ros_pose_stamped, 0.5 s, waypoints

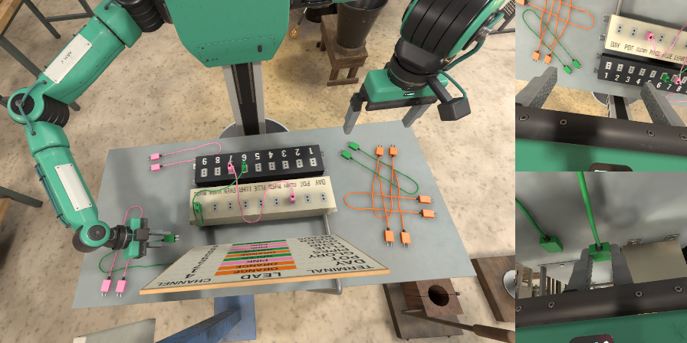R 644 -298 49, -4 63 -78, -100 -7 0, 24. L 544 278 416, 0 0 -100, 0 -100 0, 110. Camera 818 36 818, -44 -2 -90, 9 99 -7
right_pose: {position: {x: 0.6443, y: -0.2980, z: 0.0493}, orientation: {x: -0.691, y: 0.640, z: 0.244, w: 0.229}}
right_gripper: {position: 0.0238}
left_pose: {position: {x: 0.5444, y: 0.2776, z: 0.4161}, orientation: {x: 1.000, y: 0.000, z: -0.001, w: 0.000}}
left_gripper: {position: 0.1100}

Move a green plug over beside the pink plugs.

right_pose: {position: {x: 0.5519, y: -0.4003, z: 0.0644}, orientation: {x: -0.842, y: 0.420, z: 0.303, w: 0.149}}
right_gripper: {position: 0.0000}
left_pose: {position: {x: 0.5445, y: 0.2770, z: 0.4164}, orientation: {x: 1.000, y: 0.000, z: -0.001, w: 0.000}}
